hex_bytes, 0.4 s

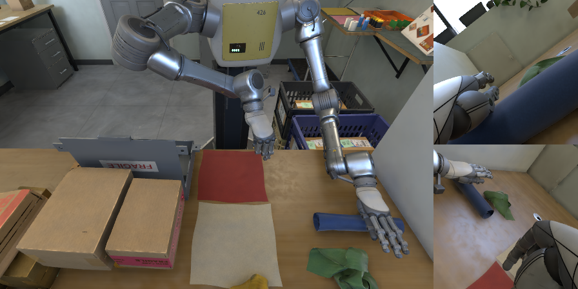R 150 549 538, 0 100 0, 33 0 -95, 23, tips 14 23 134, 16 78 135, 7 47 80, -11 43 71. L 455 684 302, -3 83 -56, 5 56 83, 36, tips 31 -108 96, 29 -155 104, 5 -165 110, -19 -156 105. Base. Camera 682, -1 69 72, 100 1 0

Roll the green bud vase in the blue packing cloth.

800800800800800800C5F8008008008008008008008008008008008007FB74B890800800800A58800800800800800800800800800800800800800800800
